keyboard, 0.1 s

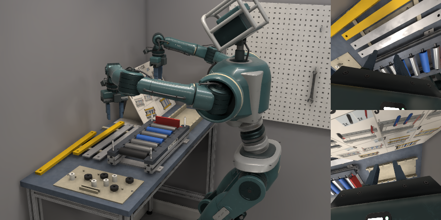R -33 566 2065, 0 100 1, 42 -1 91, 38. L -217 628 1644, -1 100 0, 90 1 43, 46. Base. Camera 1586, 0 34 94, 100 -1 0

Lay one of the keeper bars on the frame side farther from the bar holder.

L> f2 w1 e4
